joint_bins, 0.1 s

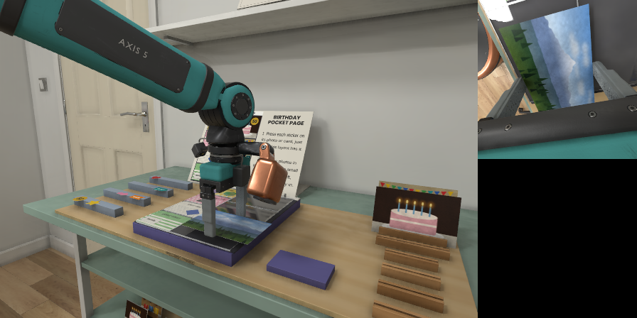R joints 34 -3 116 0 67 72, 505 -301 61, 0 0 -100, 96 -27 0, 101. Camera -8 -464 288, 95 26 -19, 26 -97 0

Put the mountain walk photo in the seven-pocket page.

128 129 129 128 127 128 228
